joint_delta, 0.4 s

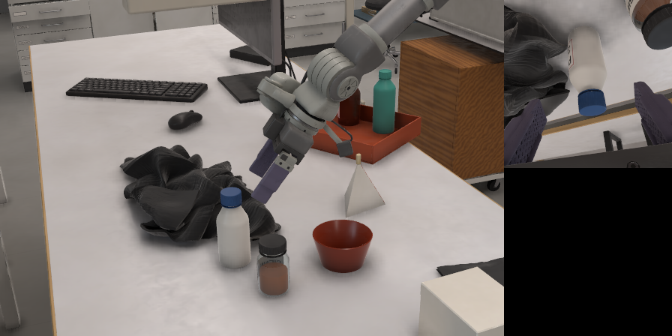R joints -17 54 -9 76 -15 19 34, 745 99 160, 57 -8 -82, 14 99 0, 94. Torso joints 353. Camera 923 1168 674, -14 -90 -41, -98 17 -5

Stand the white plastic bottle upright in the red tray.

R527612516367506516486500
